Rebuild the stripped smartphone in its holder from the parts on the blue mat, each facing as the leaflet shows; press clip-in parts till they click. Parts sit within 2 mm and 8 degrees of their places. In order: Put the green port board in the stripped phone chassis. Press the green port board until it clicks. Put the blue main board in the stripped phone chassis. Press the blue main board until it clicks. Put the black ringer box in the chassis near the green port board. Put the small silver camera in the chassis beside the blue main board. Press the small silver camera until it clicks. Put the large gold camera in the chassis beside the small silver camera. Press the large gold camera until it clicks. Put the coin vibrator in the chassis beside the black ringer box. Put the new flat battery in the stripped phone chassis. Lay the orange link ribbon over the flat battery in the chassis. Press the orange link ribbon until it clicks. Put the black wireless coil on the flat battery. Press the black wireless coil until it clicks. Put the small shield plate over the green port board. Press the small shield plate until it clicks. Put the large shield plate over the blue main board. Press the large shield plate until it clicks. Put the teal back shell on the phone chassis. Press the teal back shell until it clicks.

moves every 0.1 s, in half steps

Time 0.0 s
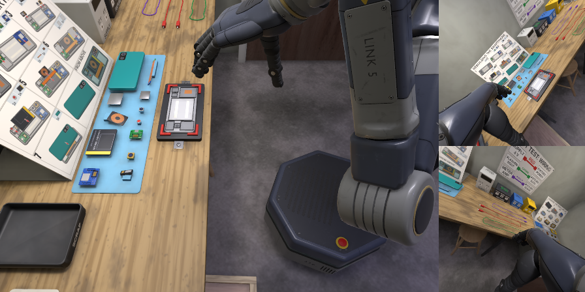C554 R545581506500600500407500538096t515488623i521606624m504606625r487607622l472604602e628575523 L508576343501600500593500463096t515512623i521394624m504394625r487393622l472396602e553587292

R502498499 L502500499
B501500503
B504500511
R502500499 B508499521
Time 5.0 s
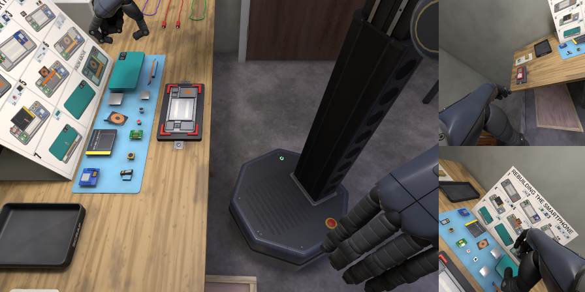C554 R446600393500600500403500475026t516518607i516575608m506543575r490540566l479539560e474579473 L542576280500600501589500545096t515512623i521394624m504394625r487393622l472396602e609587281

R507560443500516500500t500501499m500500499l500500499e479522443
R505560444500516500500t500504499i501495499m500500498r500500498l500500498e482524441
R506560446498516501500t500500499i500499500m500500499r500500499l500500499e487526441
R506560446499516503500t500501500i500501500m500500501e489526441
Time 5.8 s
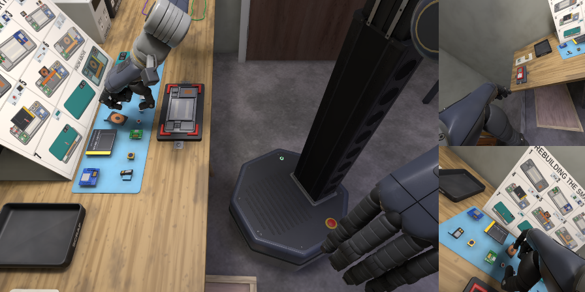C554 R448628368500600500400500498023t516520606i517573607m506543574r490540566l479539560e469589446 L542577280500600501589500545096t515512623i521394624m504394625r487393622l472396602e610587281

R504544467500510500500
R503532482500506500500
R502518492498502501500
R502506499498502501500
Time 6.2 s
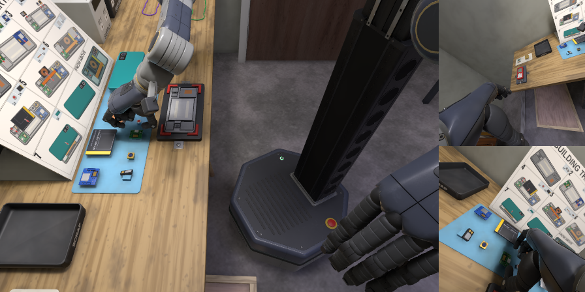C554 R448635363500600501400500503023t516520606i517573607m506543574r490540566l479539560e470593440 L542577280500600501589499545096t515512623i521394624m504394625r487393622l472396602e610587281

R501500502
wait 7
R502498503
hold
R500500504
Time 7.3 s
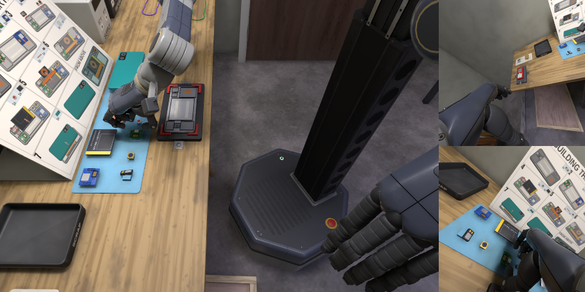C554 R448635363500600500400500504023t516520606i517573607m506543574r490540566l479539560e470593440 L542577280500600501589500545096t515512623i521394624m504394625r487393622l472396602e610587281

hold
hold
R502504503500498500500
R501508502
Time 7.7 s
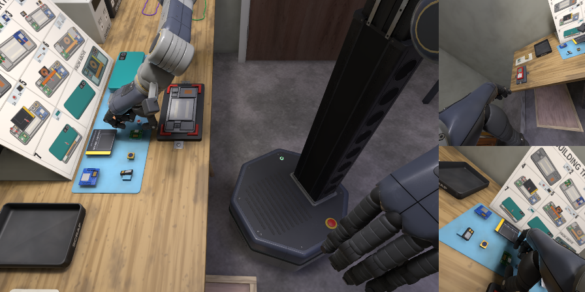C554 R448636363500600500400500503023t516520606i517573607m506543574r490540566l479539560e470593440 L542577280500600501589500545096t515512623i521394624m504394625r487393622l472396602e610587281

R501516502500496500500
R499524503500494500500
R499520503
R501512502500498500500e499498503
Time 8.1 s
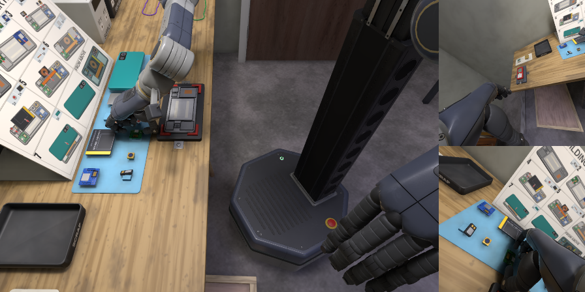C554 R448640363500600500400500500023t516520606i517573607m506543574r490540566l479539560e472595441 L542577280500600501589500545096t515512623i521394624m504394625r487393622l472396602e610587281

R502506503
hold
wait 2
Rt501507500i501492500
Rt501511500i501488500
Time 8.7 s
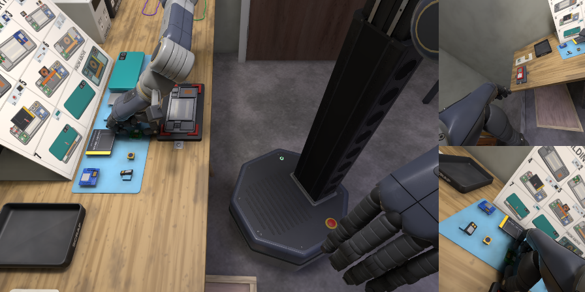C554 R448641363500600501400500500021t517521606i517572608m506543574r490540566l479539560e471594442 L542577280500600501589500545096t515512623i521394624m504394625r487393622l472396602e610587281

hold
Rt500506500i500498500
Rt500498499i501498498m500500499
Rt500500498i501495497m500500497r500500497l500500497
